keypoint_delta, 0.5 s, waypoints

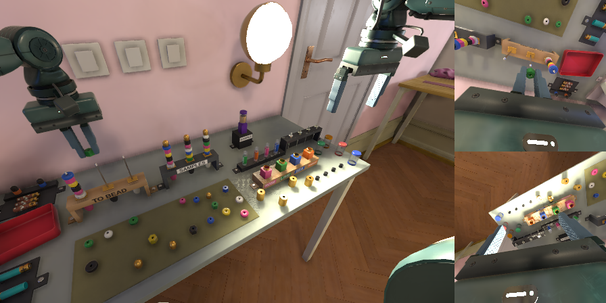R 303 177 436, 0 100 0, -96 0 -30, 110. L -322 256 355, 1 100 1, -85 1 -53, 17. Base. Camera 1209, 0 59 81, 100 0 0

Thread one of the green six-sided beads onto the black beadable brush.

R500500500 L500538500513500509485501491 B500500500
